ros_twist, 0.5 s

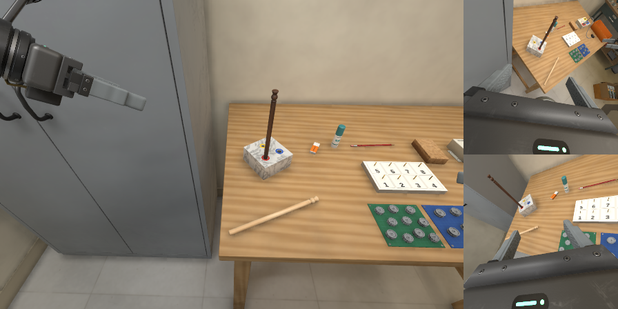R 486 -369 257, 61 62 -49, 55 -78 -29, 88. L 421 264 385, 55 -55 -63, -58 -79 18, 110. Camera 130 17 562, 71 15 -68, 21 -98 0

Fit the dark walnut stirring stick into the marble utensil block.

right_twist: {linear: {x: 0.080, y: 0.208, z: -0.015}, angular: {x: -0.02, y: -0.25, z: 0.12}}
right_gripper: {position: 0.070}
left_twist: {linear: {x: 0.000, y: 0.000, z: 0.000}, angular: {x: 0.00, y: 0.00, z: 0.00}}
left_gripper: {position: 0.110}
